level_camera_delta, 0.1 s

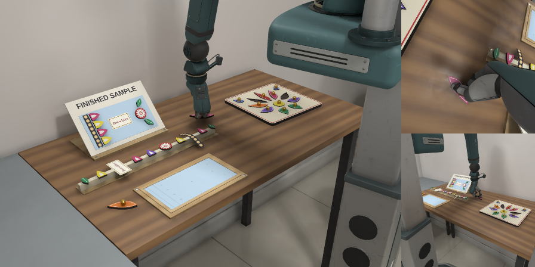R -9 659 1334, -18 80 57, 24 60 -76, 0, tips 45 45 119, 20 45 119, 5 40 64. Base. Camera 671, 0 48 88, 100 0 0

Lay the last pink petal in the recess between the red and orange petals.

R503492502t498501500i500500500m500500500 B500500500
